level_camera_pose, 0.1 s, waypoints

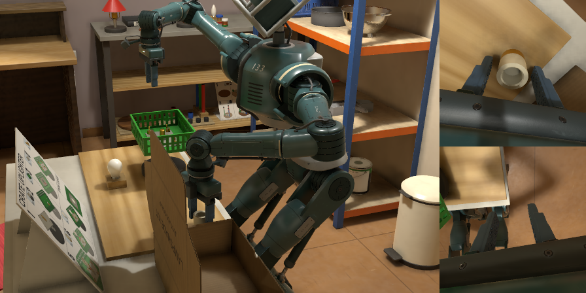R -233 550 1860, -1 100 0, -44 0 90, 44. L -46 738 1252, -1 100 0, 64 1 -77, 58. Base. Camera 1522, 0 39 92, 100 0 0
R442638715499600500456500590044 L488684563499600500564501423058 B500500500

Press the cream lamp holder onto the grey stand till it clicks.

R442638715498600500456499590044 L489685563499600500564501423058
